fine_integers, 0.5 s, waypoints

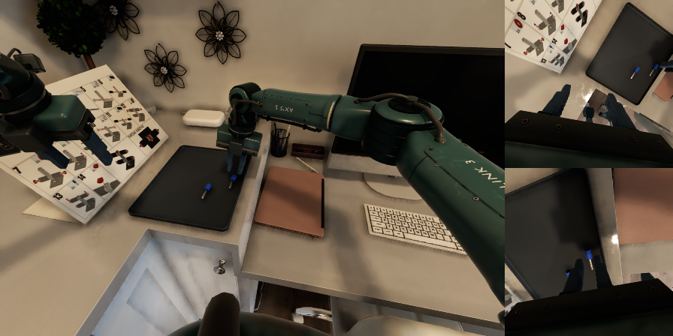R 574 -16 55, 1 17 -99, -31 -94 -16, 21. L 444 258 212, 29 1 -96, 1 -100 0, 66. Base. Head -7 40. Camera 113 -11 440, 76 -9 -64, -12 -99 0
57435,-1583,5547,-29325,4730,298,2057,44389,25766,21246,-31042,-125,-4535,6593,0,0,0,-1201,6988

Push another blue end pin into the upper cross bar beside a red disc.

57603,-958,1856,-29211,4914,298,2057,44423,25796,21218,-31047,-127,-4529,6593,0,5,1,-1209,6987
